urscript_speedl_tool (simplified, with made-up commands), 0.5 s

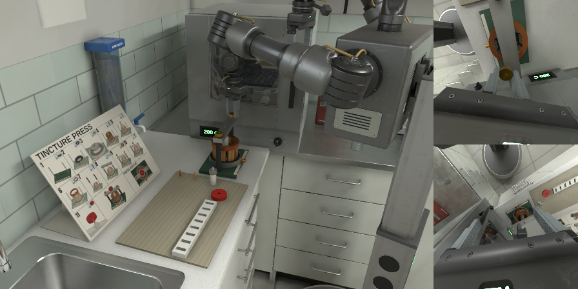R 271 264 1187, 0 100 0, -60 0 -80, 110. L 61 534 1300, 0 100 -1, -73 1 69, 26. Base. Camera 1650, 0 46 89, 100 0 0

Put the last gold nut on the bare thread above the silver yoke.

right: speedl(in_tool([0.000, 0.000, 0.000, 0.00, 0.00, 0.00]), a=5)
right: rq_move(0)
left: speedl(in_tool([-0.064, 0.057, 0.006, 0.00, -0.01, -0.40]), a=5)
left: rq_move(215)
set_base([0.000, 0.000, 0.000])
